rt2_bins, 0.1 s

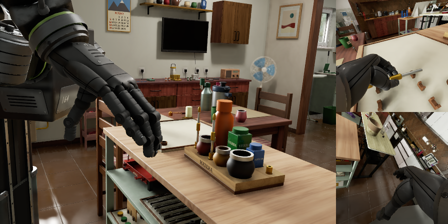R 354 -422 314, 2 1 -100, 98 -18 2, 81, tips 13 -17 100, 18 95 101, 3 95 102, -10 96 99, -24 93 82. L 215 712 44, 31 -45 -84, -83 -56 0, 10, tips 13 -26 104, 21 -48 106, 6 -49 105, -8 -33 53, -18 -33 47. Base. Camera 458 -749 426, -11 97 -21, 99 12 4

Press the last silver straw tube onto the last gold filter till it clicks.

0 128 128 128 128 128 128 0 128 128 128 128 128 128 128 128 128 128 128 128 128 128 128 131 127 145 129 129 127 255 128 128 128 128 128 128 128 128 128 128 128 128 128 128 127 128 128 128
